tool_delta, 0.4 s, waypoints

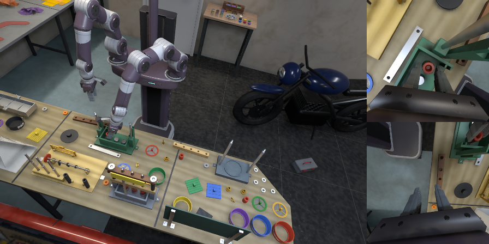R -416 950 926, 1 100 -1, 2 -1 -100, 36. L -296 1065 746, -34 94 -4, -11 0 99, 35. Base. Camera 1132, 10 77 64, 99 -13 0

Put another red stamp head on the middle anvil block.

R500500500 L498506467500498501500 B500500500
